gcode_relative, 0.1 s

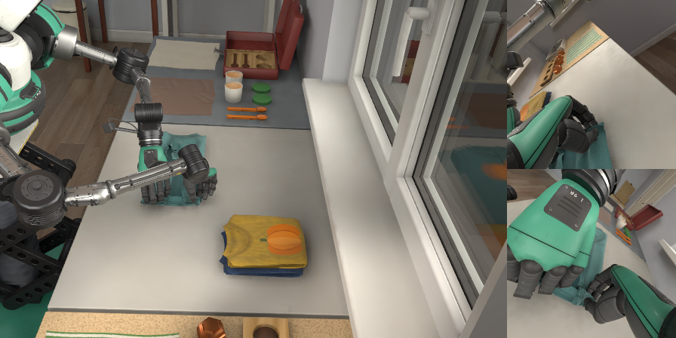R 562 -146 16, 0 1 -100, 7 100 1, 2, tips 16 41 122, 21 57 124, 4 58 125, -12 55 122, -28 57 109. L 442 -150 17, 1 0 -100, -17 99 0, 1, tips 16 -42 122, 20 -58 125, 4 -59 124, -13 -55 122, -28 -57 109. Base. Camera 649 -1189 870, 5 81 -58, 100 -2 6

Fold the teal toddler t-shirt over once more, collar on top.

T1 G91 G1 X0.0 Y0.1 Z4.0 A0.0 B0.0 C0.0 S0.0
T1 M100 (ring) 0.0 -0.9 0.0
T2 G91 G1 X0.0 Y0.0 Z4.1 A0.0 B0.0 C0.0 S0.0
T2 M100 (index) 0.3 1.1 -0.7
T2 M100 (little) -0.1 1.0 0.0
